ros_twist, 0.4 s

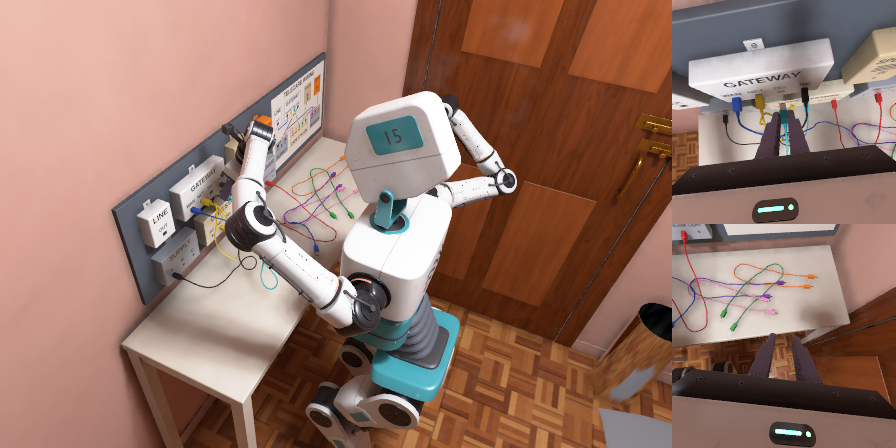R 202 -529 229, 48 -12 -87, -26 -97 -1, 31. L 548 30 280, 47 1 -88, 2 -100 0, 14. Base. Camera -147 877 1117, 29 -70 -66, -90 -43 6

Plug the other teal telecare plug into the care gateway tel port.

right_twist: {linear: {x: 0.000, y: 0.000, z: 0.000}, angular: {x: 0.00, y: 0.00, z: 0.00}}
right_gripper: {position: 0.031}
left_twist: {linear: {x: 0.015, y: 0.001, z: -0.001}, angular: {x: 0.00, y: 0.01, z: 0.01}}
left_gripper: {position: 0.000}
cmd_vel: {linear: {x: 0.000, y: 0.000}, angular: {z: 0.000}}
